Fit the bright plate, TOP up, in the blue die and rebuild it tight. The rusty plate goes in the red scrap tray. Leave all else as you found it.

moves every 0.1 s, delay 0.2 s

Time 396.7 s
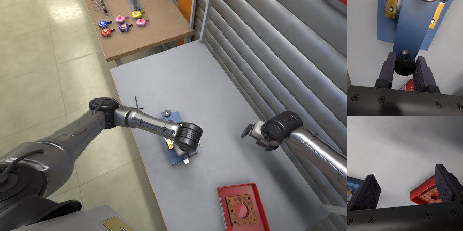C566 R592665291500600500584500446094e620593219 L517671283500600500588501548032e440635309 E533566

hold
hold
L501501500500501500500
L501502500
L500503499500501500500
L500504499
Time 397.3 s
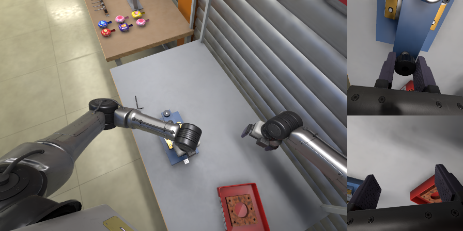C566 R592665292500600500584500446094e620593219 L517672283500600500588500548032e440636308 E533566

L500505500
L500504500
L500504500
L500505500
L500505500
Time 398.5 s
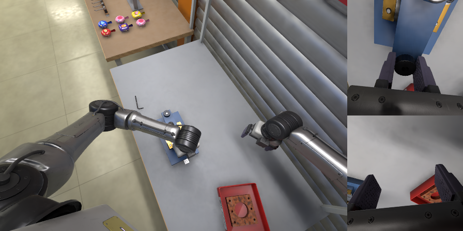C566 R592665292500600500584500446094e620593219 L517676283500600500588501547032e440637307 E533566

L500502500500535500500
L500502500500550500500e505480517
L500502500500558500500
L500502500500562500500
L500502500500563500500e508477517
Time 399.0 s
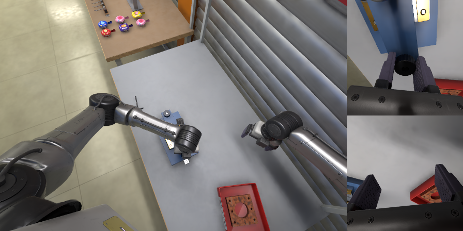C566 R592665292500600500584500446094e620593219 L517676283500600500600500505032e441632311 E533566

L500502500500563500500
L500502500500563500500
L500502500500563500500
L500502500500562500500e511477512
L500502500500556500500
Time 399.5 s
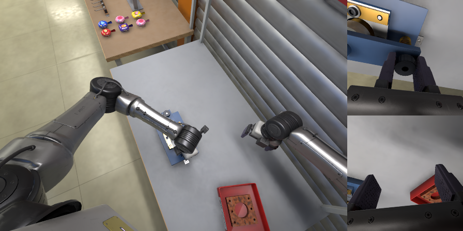C566 R592665292500600500584500446094e620593219 L517676283500600500539500408032e445621320 E533566

L500502500500547500510
L500502500500528500506
L500502500500511500500
hold
hold
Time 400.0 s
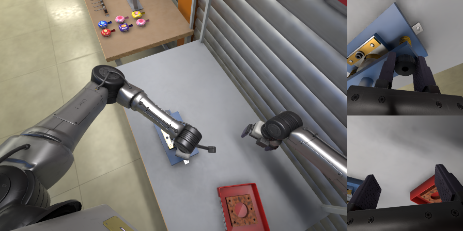C566 R592665292500600500584500446094e620593219 L517676283500600500464500407032e449612324 E533566

hold
hold
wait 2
L506500492
L512500487
L514500497
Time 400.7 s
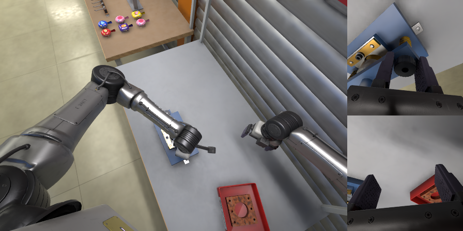C566 R592665292500600500584500446094e620593219 L517677283500600500463500407038e449612324 E533566

L509500508
L497500514
L486499513
L480499515
L480499514e480493505
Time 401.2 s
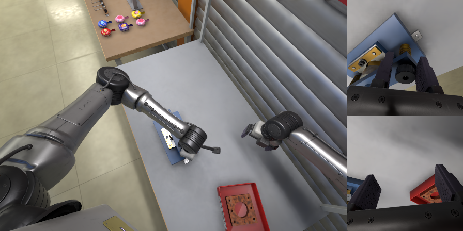C566 R592665291500600500584500446094e620593220 L521677282500600499463499407040e452612324 E533566

L484499503e488496503
L491499492
L502500486
L513501487
L520501485
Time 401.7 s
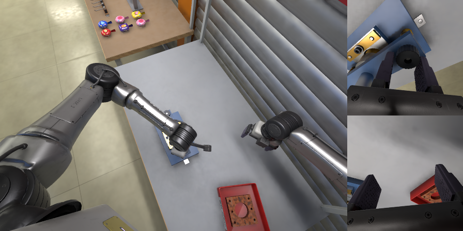C566 R592664292500600500584500446094e620593219 L513676284500600500463500407038e445611325 E533566

L520501487
L515501497
L509500508
L498500513
L487499513
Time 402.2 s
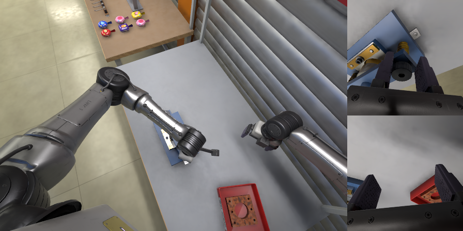C566 R592664292500600500584500446094e620593219 L521677281500600500463500407038e453613323 E533566

L481499515
L480499513
L484499504
L490499492
L503500487e510502498
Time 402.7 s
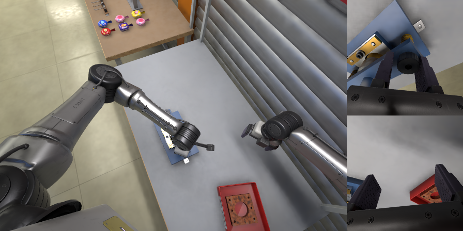C566 R592665291500600500584500446094e620592219 L515677285500600499463499407040e446611325 E533566

L514501487
L519501486
L519501487
L515500498
L510500508
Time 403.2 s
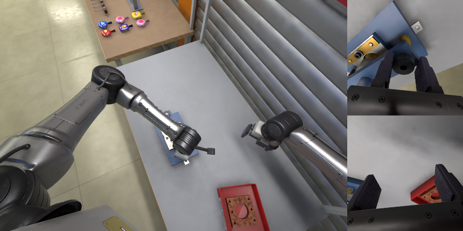C566 R592665292500600500584500446094e620593219 L518677281500600501463501407039e450612324 E533566

L498500514
L486500513
L481500514
L480500514
L484499503
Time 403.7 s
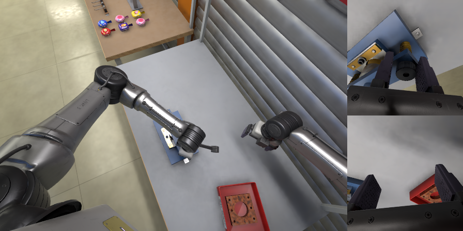C566 R592665291500600500584500446094e620593220 L520677283500600499463499407040e450612324 E533566

L490499493
L502500486
L514501486
L520501486
L520501486
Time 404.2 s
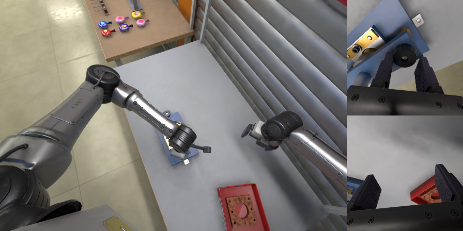C566 R592665292500600500584500446094e620593219 L513677283500600501463501407039e446612324 E533566

L515500497
L509500508e506494502
L498500514
L487500514
L480500515
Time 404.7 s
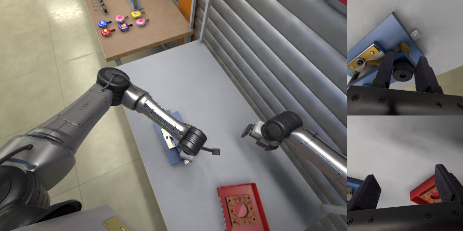C566 R592665291500600500584500446094e620593219 L521677282500600500463500407038e453612323 E533566

L480500514
L484499503
L491499491
L502500486
L513501487
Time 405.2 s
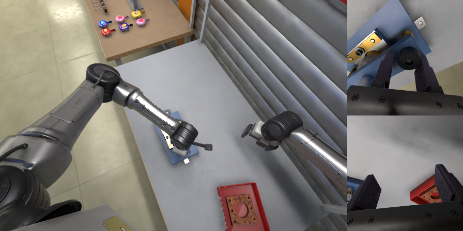C566 R592665291500600500584500446094e620593219 L514677285500600500463500407038e445611325 E533566

L519501485
L519501487
L516500497
L510500508
L498500513
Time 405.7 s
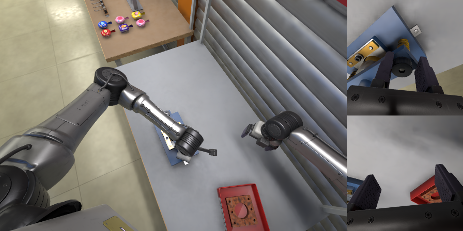C566 R592664292500600500584500446094e620593219 L518677281500600501463501407039e452613323 E533566

L487500513
L481500515e480492506
L480500513
L484500504
L490500493
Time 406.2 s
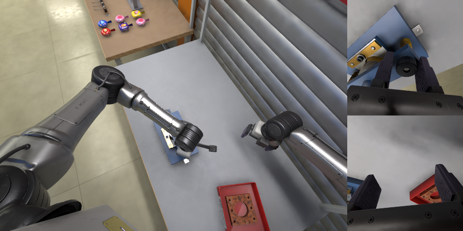C566 R592665291500600500584500446094e620593220 L517677284500600499463499407040e448611325 E533566

L502500487
L513500487
L519500486
L520500487
L517500496
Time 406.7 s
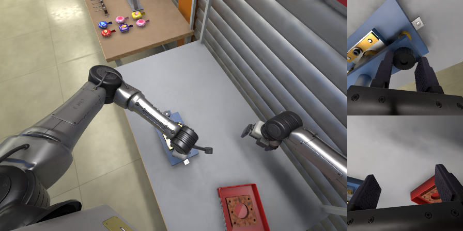C566 R592665292500600500584500446094e620593219 L515677282500600501464501407040e448612324 E533566

L512500507
L499500513
L486500513
L480500516
L478500515
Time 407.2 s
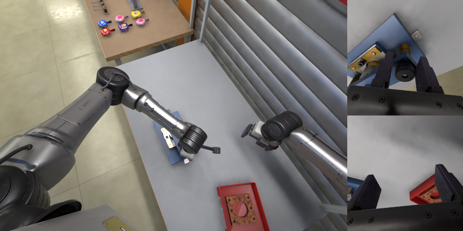C566 R592665291500600500584500446094e620593220 L521677282500600499463499407040e452612324 E533566

L481499505
L488499494
L503499491
L516501495e518499499
L516500497e515499499
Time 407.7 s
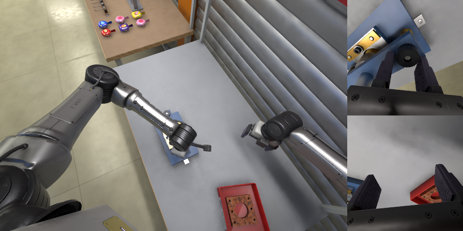C566 R592665292500600500584500446094e620593219 L513677284500600500463500407038e444612324 E533566

Le507499500
hold
hold
hold
hold
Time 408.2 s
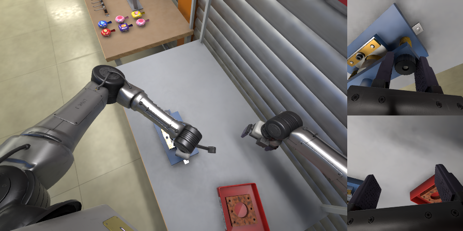C566 R592665292500600500584500446094e620593219 L517677283500600500463500407038e449612324 E533566

L500501500500500500462
hold
hold
hold
hold
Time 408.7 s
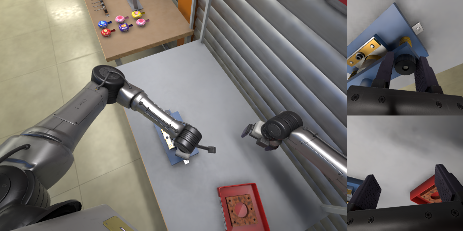C566 R592664292500600500584500446094e620593219 L517677283500600500463500407038e449612324 E533566

hold
L500500500500513500500
L500500500500537500500
L500500500500555500500
L500500500500561500500
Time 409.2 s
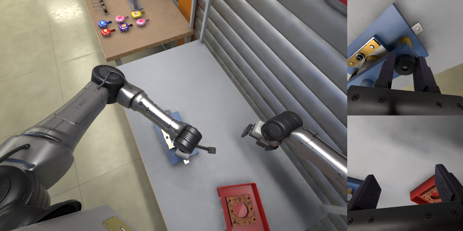C566 R592665291500600500584500446094e620593219 L517677283500600500457500410033e450611324 E533566

L500500500500500500500
hold
hold
hold
hold
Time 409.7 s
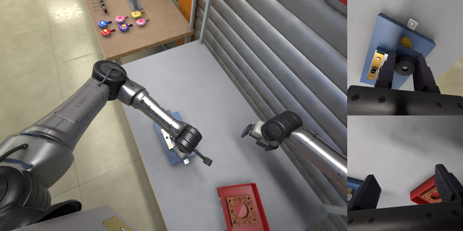C566 R592664292500600500584500446094e620593219 L517677283500600500425500434032e451608325 E533566

L500500500500501500500
L500500500500514500500
L500500500500528500500
L500500500500535500500e509484505
L500500500500539500500
L500500500500540500500
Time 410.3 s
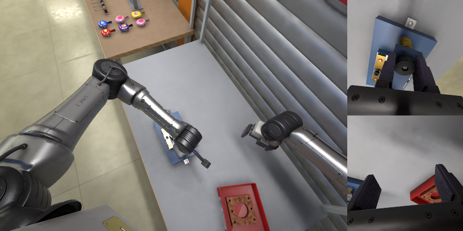C566 R592665292500600500584500446094e620593219 L517677283500600500416500446032e452607326 E533566

L500500500500539500500
L500500500500539500500
L500500500500538500500
L500499500500537500500
L500499500500538500500
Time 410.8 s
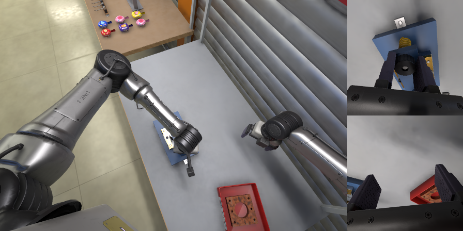C566 R592665292500600500584500446094e620593219 L517677283500600500401500512032e457599328 E533566

L500499500500539500500
L500500500500536500511
L500500500500523500500
L500500500500509500500
L500500500500502500500
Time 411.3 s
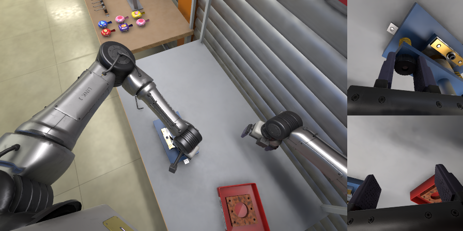C566 R592665292500600500584500446094e620593219 L517677283500600500428500569033e461593329 E533566

hold
hold
hold
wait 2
L500493500e501494501
L500486500e500487503
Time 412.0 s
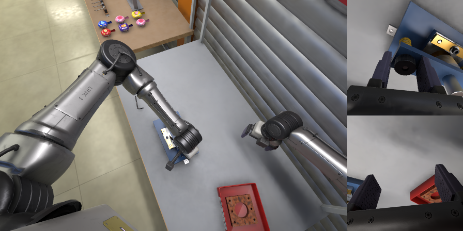C566 R592665292500600500584500446094e620593219 L517677283500600500434500575045e462592329 E533566

L500476500
L498471502500500500540
L485471510500500500540
L471475519500500500540
L465479522500500500540
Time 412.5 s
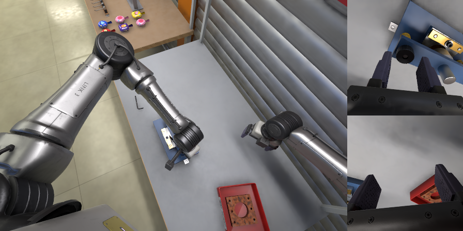C566 R592665292500600500584500446094e620593219 L517668283500600500434500575045e461586330 E533566

L468484520500500500540
L477489514500500500540
L485493509500500501540
L493496505500500501539
hold
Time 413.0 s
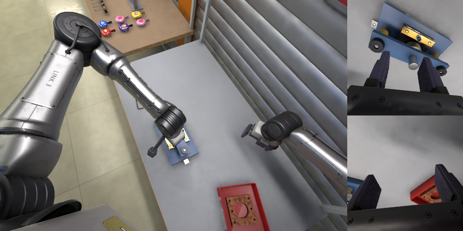C566 R592665292500600500584500446094e620593219 L502658292501600500434500575055e441576334 E533566

hold
hold
hold
hold
hold
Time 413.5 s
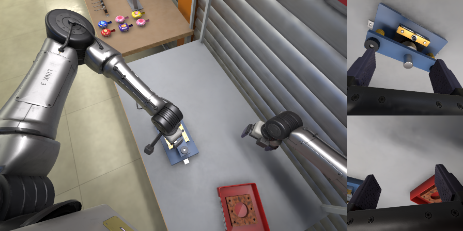C566 R592665292500600500584500446094e620593219 L500657294500600500434500575094e439575334 E533566

hold
hold
hold
hold
hold
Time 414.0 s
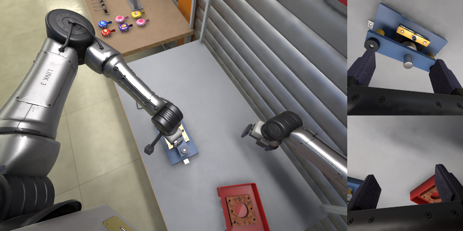C566 R592665292500600500584500446094e620593219 L500657294500600500434500575094e439575334 E533566

hold
hold
hold
hold
hold
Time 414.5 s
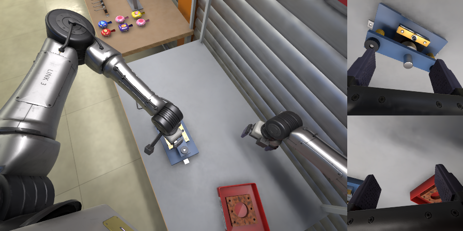C566 R592665292500600500584500446094e620593219 L500657294500600500434500575094e439575334 E533566

done
